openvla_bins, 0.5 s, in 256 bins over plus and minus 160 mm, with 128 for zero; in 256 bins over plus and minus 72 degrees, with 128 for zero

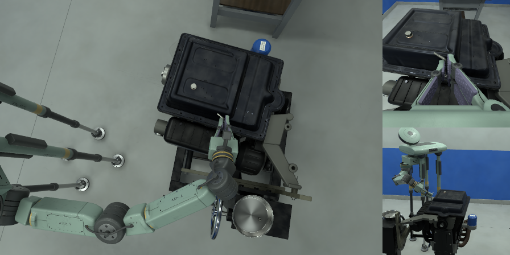R 111 -16 875, 11 -70 71, 99 13 -2, 4. Camera 1885, 0 -17 -99

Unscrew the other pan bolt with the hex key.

124 126 127 128 137 187 0
